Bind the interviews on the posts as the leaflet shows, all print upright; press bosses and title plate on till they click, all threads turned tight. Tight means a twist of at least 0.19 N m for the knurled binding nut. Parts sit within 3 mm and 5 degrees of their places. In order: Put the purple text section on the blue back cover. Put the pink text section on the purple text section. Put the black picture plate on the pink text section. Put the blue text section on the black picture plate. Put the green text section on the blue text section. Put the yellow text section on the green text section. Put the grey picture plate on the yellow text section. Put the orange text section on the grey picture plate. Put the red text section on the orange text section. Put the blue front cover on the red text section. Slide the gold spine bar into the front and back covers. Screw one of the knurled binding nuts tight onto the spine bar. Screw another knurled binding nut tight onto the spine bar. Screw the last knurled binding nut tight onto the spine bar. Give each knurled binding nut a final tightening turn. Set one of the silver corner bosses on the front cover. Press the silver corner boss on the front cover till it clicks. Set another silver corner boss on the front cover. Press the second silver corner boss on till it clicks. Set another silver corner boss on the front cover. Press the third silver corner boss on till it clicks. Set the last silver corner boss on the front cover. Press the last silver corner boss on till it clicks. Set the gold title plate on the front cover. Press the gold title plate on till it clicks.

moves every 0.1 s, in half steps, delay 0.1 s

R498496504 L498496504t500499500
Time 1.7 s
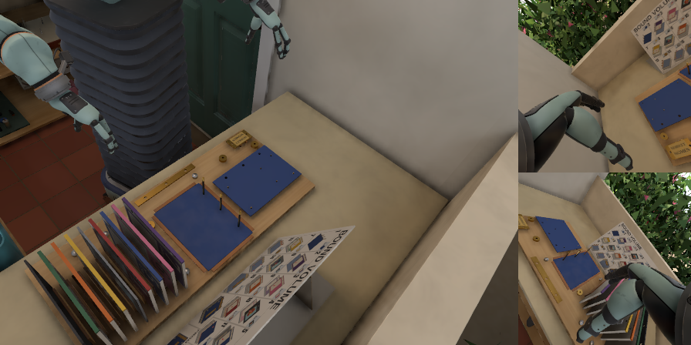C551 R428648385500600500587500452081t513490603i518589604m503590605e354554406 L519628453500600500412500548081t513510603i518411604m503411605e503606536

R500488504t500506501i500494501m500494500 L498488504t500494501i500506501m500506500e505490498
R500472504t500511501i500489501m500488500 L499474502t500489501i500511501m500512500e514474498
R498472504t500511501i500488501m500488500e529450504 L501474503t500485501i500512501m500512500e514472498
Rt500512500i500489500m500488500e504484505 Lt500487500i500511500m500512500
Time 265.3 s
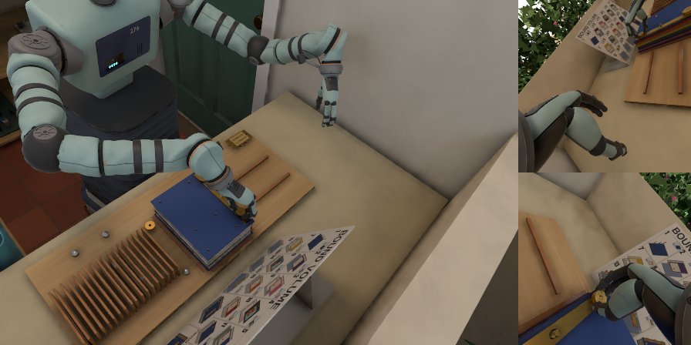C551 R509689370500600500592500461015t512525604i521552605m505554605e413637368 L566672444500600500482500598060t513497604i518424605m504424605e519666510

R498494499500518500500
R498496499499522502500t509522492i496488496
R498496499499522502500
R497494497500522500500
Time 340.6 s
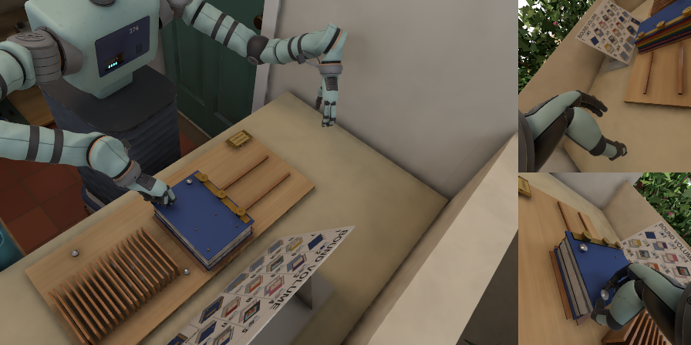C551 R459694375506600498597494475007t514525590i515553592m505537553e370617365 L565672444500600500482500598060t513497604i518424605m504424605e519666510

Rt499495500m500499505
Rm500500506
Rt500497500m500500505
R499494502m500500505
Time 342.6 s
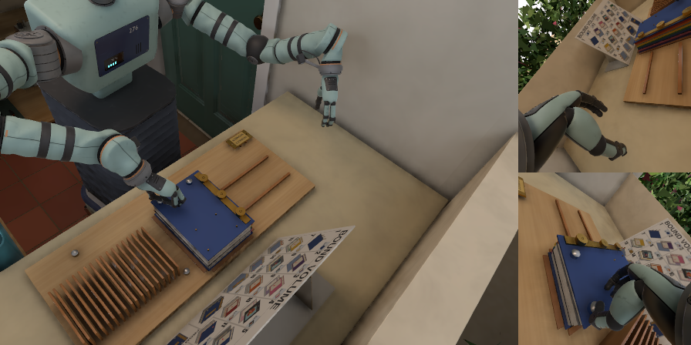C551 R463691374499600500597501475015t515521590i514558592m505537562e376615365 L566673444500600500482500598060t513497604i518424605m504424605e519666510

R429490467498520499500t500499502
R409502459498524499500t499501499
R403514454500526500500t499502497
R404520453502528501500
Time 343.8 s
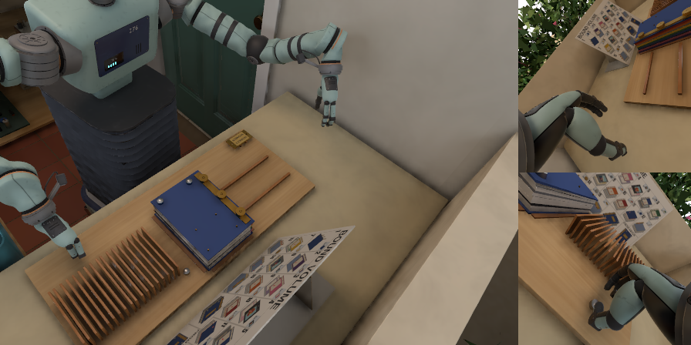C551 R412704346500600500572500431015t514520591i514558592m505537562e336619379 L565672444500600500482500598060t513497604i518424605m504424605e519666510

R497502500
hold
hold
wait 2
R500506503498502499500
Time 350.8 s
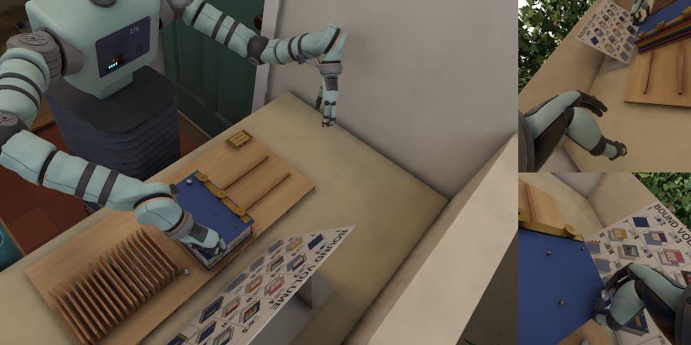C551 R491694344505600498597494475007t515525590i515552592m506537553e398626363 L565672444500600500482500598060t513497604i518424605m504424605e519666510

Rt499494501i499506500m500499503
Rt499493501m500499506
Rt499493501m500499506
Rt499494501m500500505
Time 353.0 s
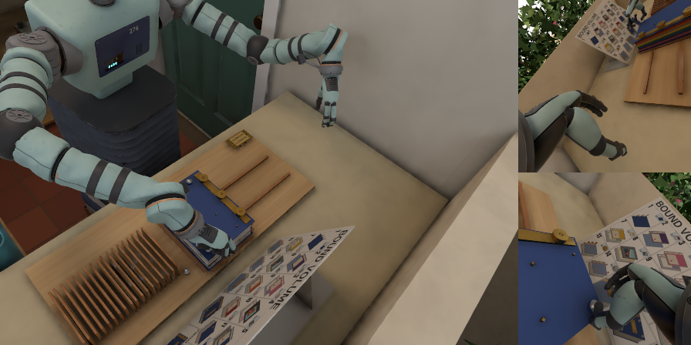C551 R495691342499600499596500472014t515521591i514559592m506537563e404625365 L566673444500600500482500598060t513497604i518424605m504424605e519666510

R438506488485548509500t500499499
R440522485485550509500
R451538483486546507500
R466542488489532507500
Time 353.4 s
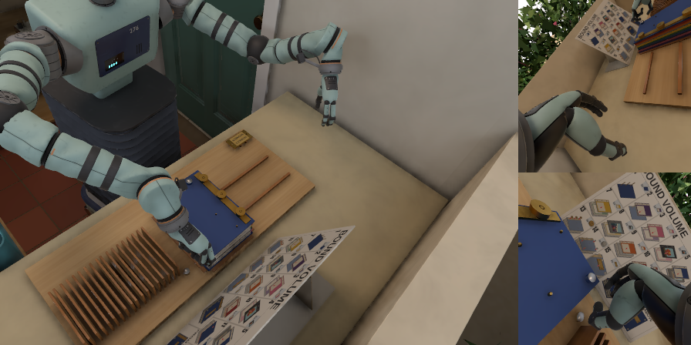C551 R483693338492599491581501441015t515520591i514559592m506537563e400616366 L565672444500600500482500598060t513497604i518424605m504424605e519666511

R483540496495514503500
R493528502
R497512503
hold
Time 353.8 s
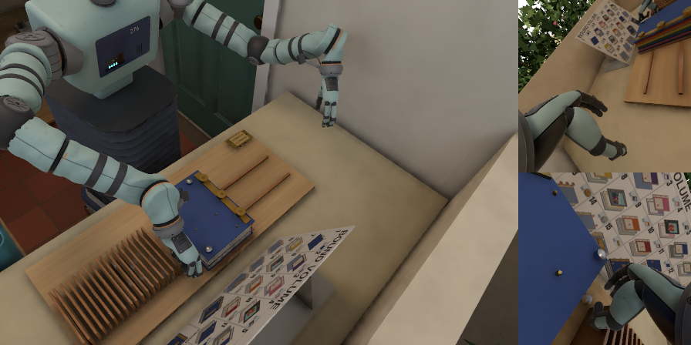C551 R478702336488599488571500430015t515520591i514559592m506537563e402619366 L566672444500600500482500598060t513497604i518424605m504424605e519666510

hold
hold
hold
R497514503
R497530503
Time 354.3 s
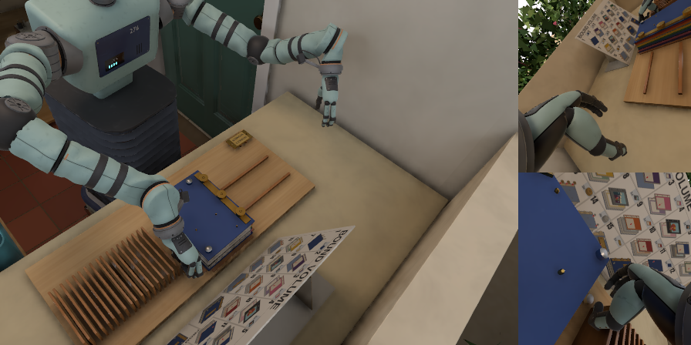C551 R478702336488599487571500430015t515520591i514559592m506537563e403619366 L565672444500600500482500598060t513497604i518424605m504424605e519666510

R499536502
R499532502
R499518502500500500500
hold
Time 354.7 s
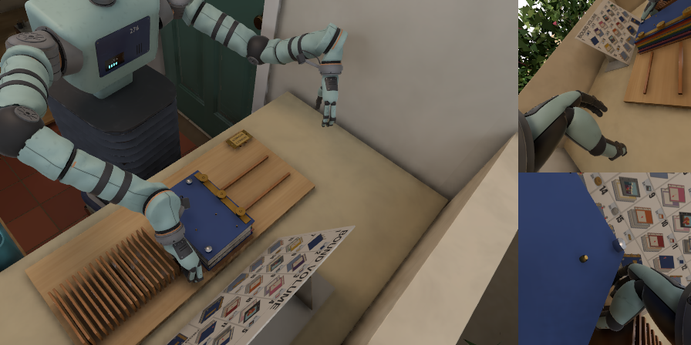C551 R478710336488599488571500430015t515520591i514559592m506537563e405624366 L565672444500600500482500598060t513497604i518424605m504424605e519666510

Rt499500500
hold
Rt500503500i500498501
Rt500505500i500496501
hold
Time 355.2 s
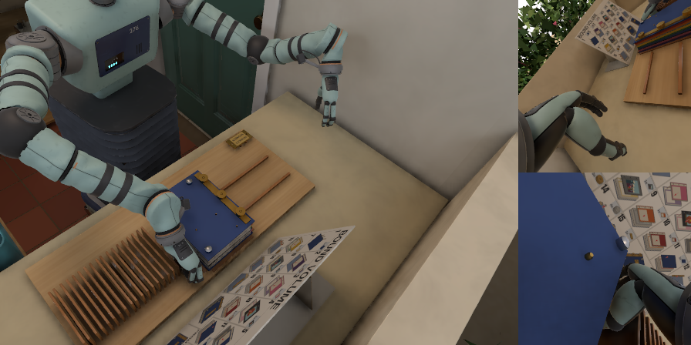C551 R478710336488599488571500430015t514520591i514559591m506537563e405624366 L565672444500600500482500598060t513497604i518424605m504424605e519666510

Ri500495500
hold
Ri501495500
Rt500502500i500495500
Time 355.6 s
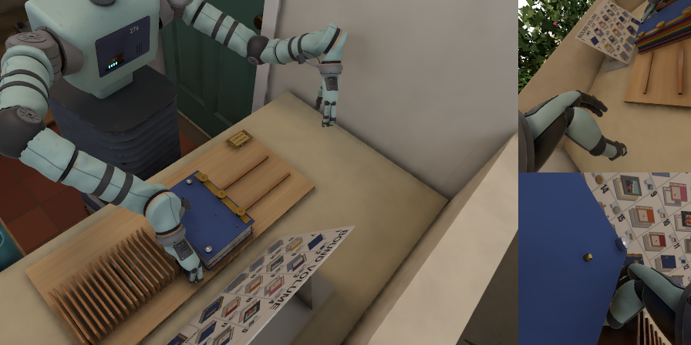C551 R479710336488599487571499430009t514525591i514556592m506537563e405624366 L565672444500600500482500598060t513497604i518424605m504424605e519666510

hold
Rt500502500i500495500
Rt500502500
Rt500502500i500495500
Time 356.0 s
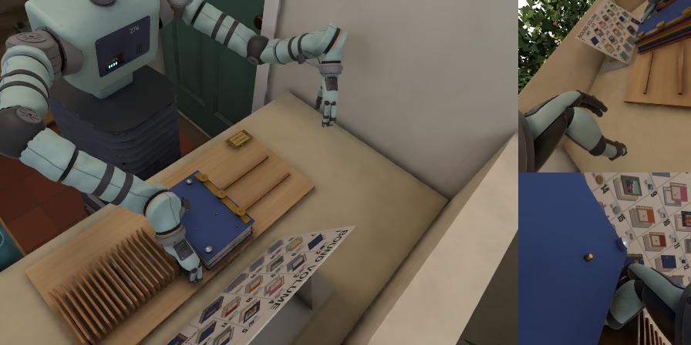C551 R479710336488599487571499430006t514526591i515553591m506537563e405624366 L565672444500600500482500598060t513497604i518424605m504424605e519666510

Rt500499499i500499499
Rt501501498i501497498m500500498
Rt501502498i501496498m500500497
R496496502
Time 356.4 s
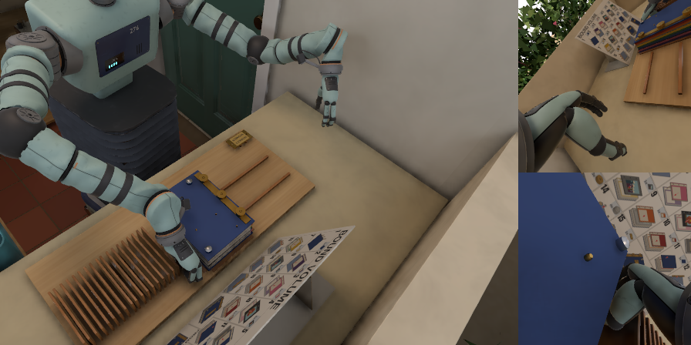C551 R478710336488599488571500430005t514526590i515552591m506537562e405625366 L565672444500600500482500598060t513497604i518424605m504424605e519666510

R497480503t500503499m500500497
R497456503m500500497
R499426504t500501500i500499500e492460506
R508406509500496500500m500500497e492452509
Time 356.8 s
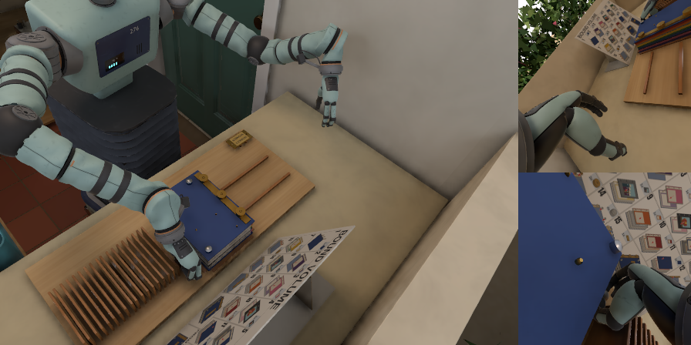C551 R478706336488599488571500430004t515527590i515551591m506537558e403622366 L566672444500600500482500598060t513497604i518424605m504424605e519666510

R533418532498482499500e505466509
R562442554497466497500t500502499i500498499m500500499e524484512
R579466565498458496500t500501500i500499500e540498515
R583486569498456496500t500502500i500498500m500500501e548512514
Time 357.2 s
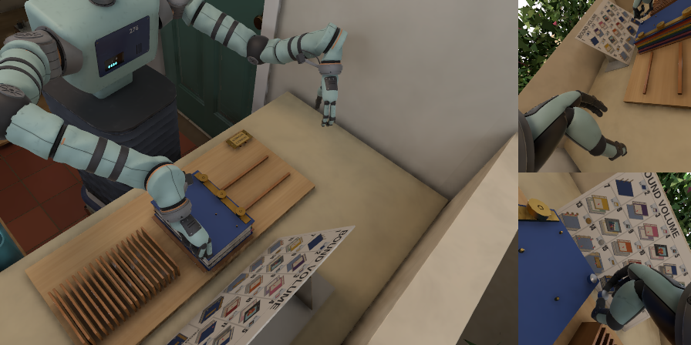C551 R486690343491598485580498441005t515527590i515551591m506537556e403614368 L565672444500600500482500598060t513497604i518424605m504424605e519666511

R581496569498456496500e554516516
R572504564498460496500t500503499i500497499
R550514543498472496500i501496498m500500499
R523520522500486497500t501504498m500500498
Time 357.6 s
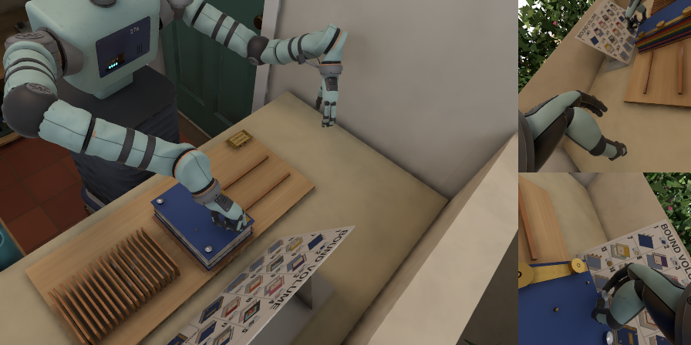C551 R504689357499598482595496469005t515527590i515551592m506537557e414616371 L566673444500600500482500598060t513497604i518424605m504424605e519666510

R508512509500494497500t501503499
Rt500502499i500499499
Rm500500501
R496498502
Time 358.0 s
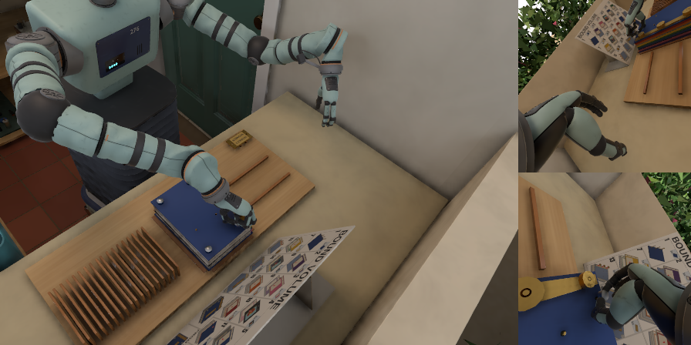C551 R508692360501598481597494476004t515527590i515551591m506537555e416619372 L565672444500600500482500598060t513497604i518424605m504424605e519666510

Rm500500502
hold
hold
R496500502
R496504502
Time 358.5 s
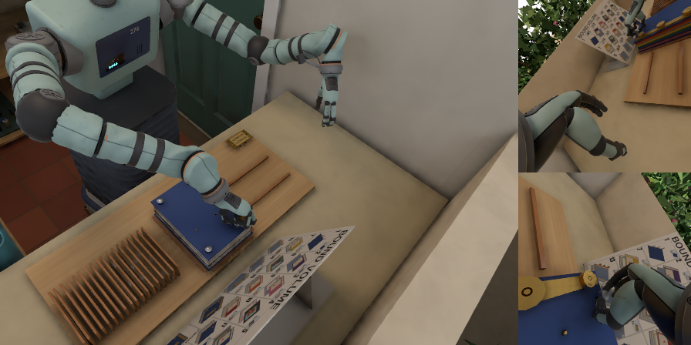C551 R507692360501598481597494476004t515527590i515551591m506537557e416619372 L566672444500600500482500598060t513497604i518424605m504424605e519666510

R496506502
R497504503
R497504503
R497504500
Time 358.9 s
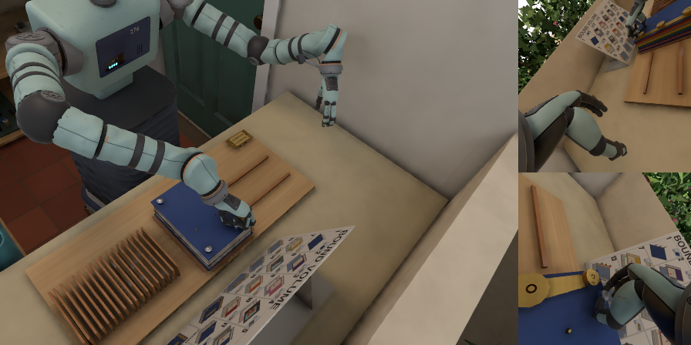C551 R507693360501598481597494476004t515527590i515551591m506537557e416619372 L566672444500600500482500598060t513497604i518424605m504424605e519666510

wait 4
Rt500501500i500498500
Rt500501500i500499500
Rt500499500i500501500
Rt500498500
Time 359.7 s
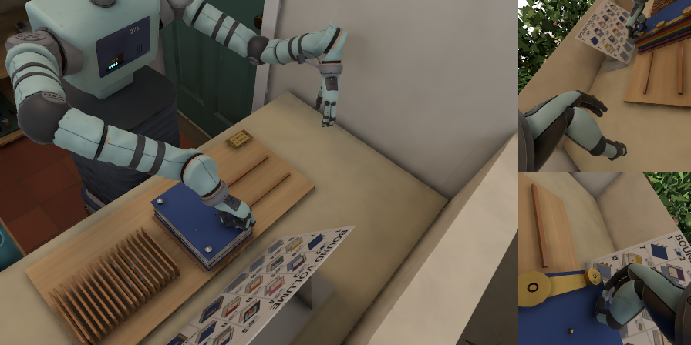C551 R507694360501598481597494476005t515527590i515552591m506537557e417620372 L565672444500600500482500598060t513497604i518424605m504424605e519666510

Rt500497500i500502500
R497498503t500497501i500503500
Rt499495501i499505500
Rt499494501i499505500
Ri499503500
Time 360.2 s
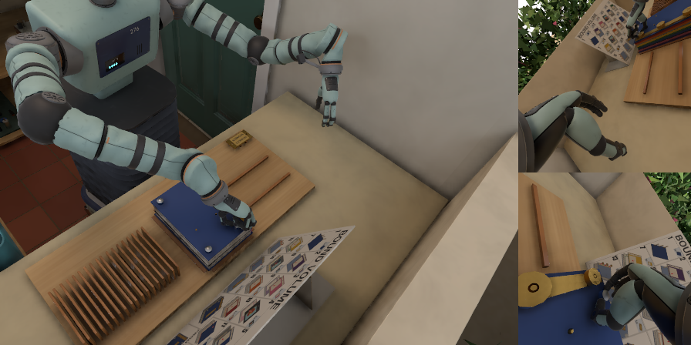C551 R507694360501598481597494476009t514525589i515555591m506537557e417620372 L566672444500600500482500598060t513497604i518424605m504424605e519666510

Rt500496501i500501500
R497496500
R500482500503500500500
R504468498508500499500
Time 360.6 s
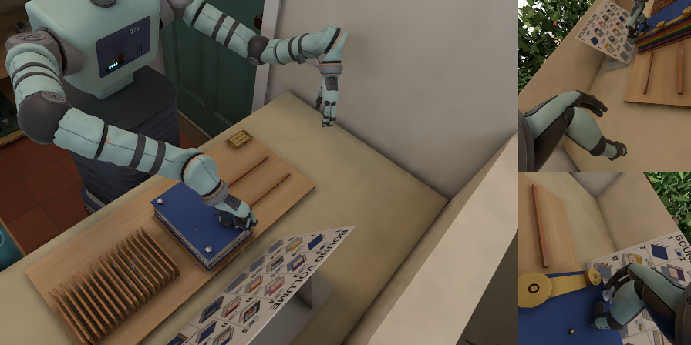C551 R507694360501598481597494476014t514520590i514558591m506537557e417620372 L566672444500600500482500598060t513497604i518424605m504424605e519666510

R515474494520500501500t500501500m500500502
R524490493529500503500m500500504
R517506496523500501500m500500504
R506514499i500501500m500500503
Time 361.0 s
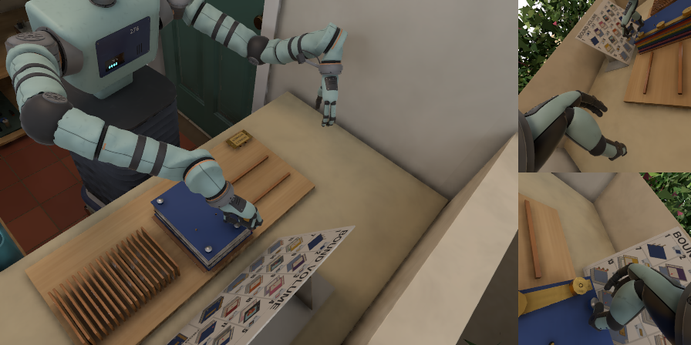C551 R511690359500600495597499475015t514520590i514558591m506537558e418622372 L565672444500600500482500598060t513497604i518424605m504424605e519666510

R499516502m500500502
R496520502
R499520502t501499502
hold
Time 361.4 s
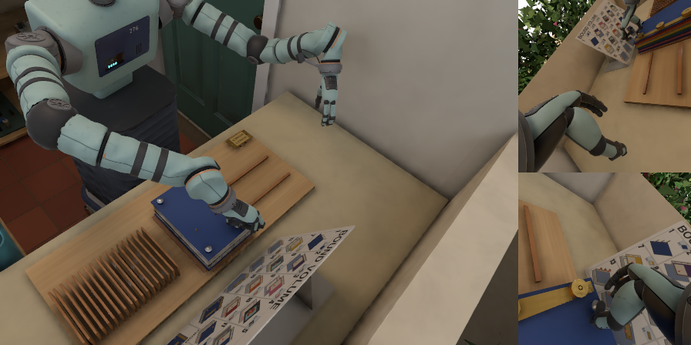C551 R511692359500600499597499475013t513522588i514558591m506537562e419625372 L565672445500600500482500598060t513497604i518424605m504424605e519666510

R501516498t502498504
Rt502497504
R501514498t502497505
R500502500
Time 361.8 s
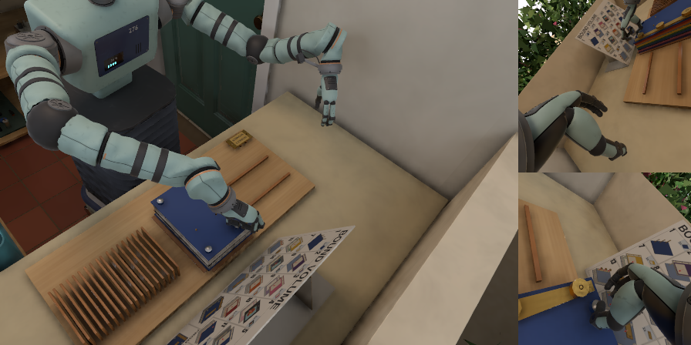C551 R511692359500600500597500475013t513522588i514559591m506537562e419625372 L565672444500600500482500598060t513497604i518424605m504424605e519666510

R500486500
R500472500t502497504
R496462502
R493472505t500501499
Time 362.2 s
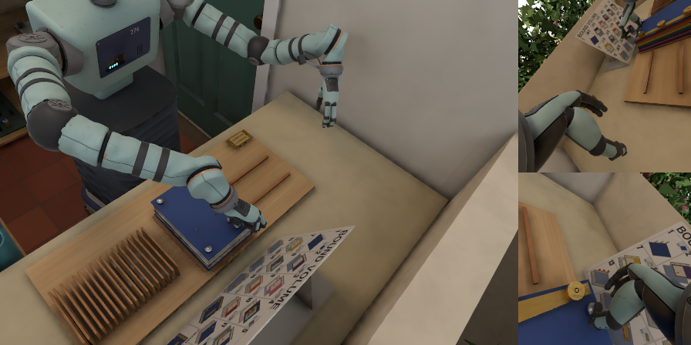C551 R512690359500600500597500475016t515519592i514559591m506537562e419624372 L566673444500600500482500598060t513497604i518424605m504424605e519666510

Rt499502498
hold
hold
hold
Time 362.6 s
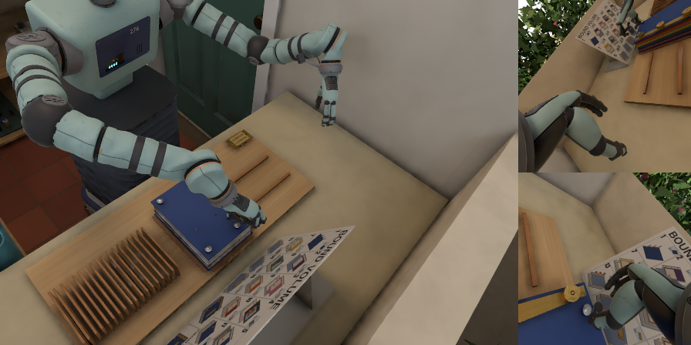C551 R511686359500600499597500475015t514520591i514559591m506537562e418622372 L565672444500600500482500598060t513497604i518424605m504424605e519666511

Rt500500499
Rt500499500i500501502m500500501
Rt500495506i500507509m499501510
Rt500484513i501519514m498512530
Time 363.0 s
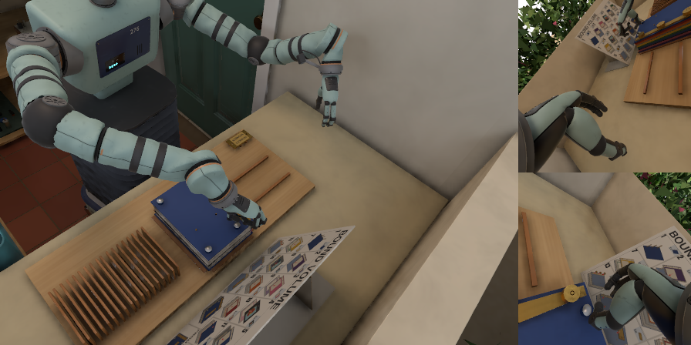C551 R512687359500600499597500475015t514520591i514559591m506537562e418622372 L565672444500600500482500598060t513497604i518424605m504424605e519666510

Rt499474512i504526511m499531540
Rt501475507i504522504m500549533
Rt499484501i505512499m501542516
Rt499492499m502527503
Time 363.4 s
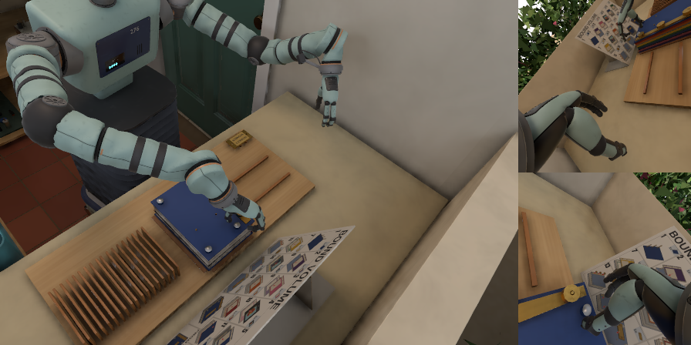C551 R512687359500600499597500475064t514497604i517585605m504562603e418622372 L566672444500600500482500598060t513497604i518424605m504424605e519666510

Rm501511499
hold
Ri501501500m500501499
R497488510500502500500t500506501i500495500m500494499
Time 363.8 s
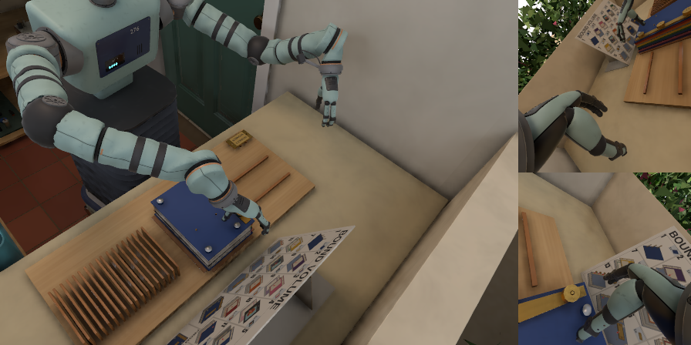C551 R512687359500600499597500475081t513490603i520586605m505589606e418622372 L565672444500600500482500598060t513497604i518424605m504424605e519666510

R497478526500504500500t500511501i500490500m500489500
R494480557500510500500t500512501i500489500m500488500e509464515
R495488594500516500500t500513500i500490499m500487500e520446529
R494498617502520501500t500503500i501500500m500498500
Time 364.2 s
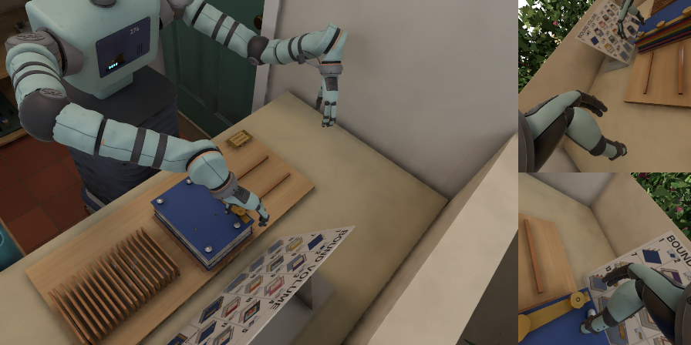C551 R511684365500600499596499471067t513499605i520577606m505580605e418617373 L565672444500600500482500598060t513497604i518424605m504424605e519666511

R494510624502520501500t500508500i500497500m500496500
R494518624502520501500t500504500i500497500m500497500
R494522624502522501500t500505500i500497500m500497500
R492522623501522498500t500507500i500496500m500496500
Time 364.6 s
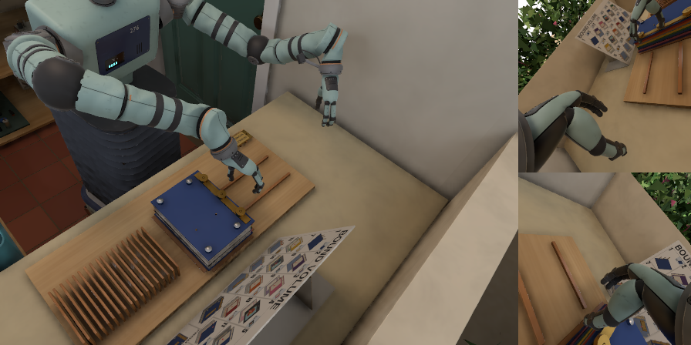C551 R510686392500600500590500457054t513507605i520573605m505574605e425607382 L566672444500600500482500598060t513497604i518424605m504424605e519666510

R494522621501522498500t500501500i500499500m500499500
R495522623502522501500t499499500m500499500e565494585
R494522624502520501500
R494522621500520500500
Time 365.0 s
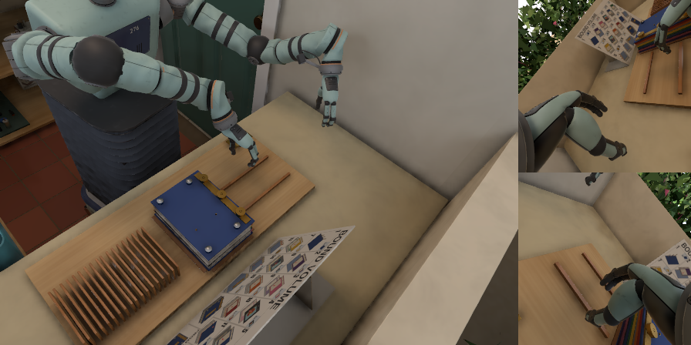C551 R509692419500600500582500443048t513510605i520570605m505571605e439604398 L566672444500600500482500598060t513497604i518424605m504424605e519666510

R493522616500520500500t500499500
R492522595501516498500
R493522562501510498500
R496516530502506501500
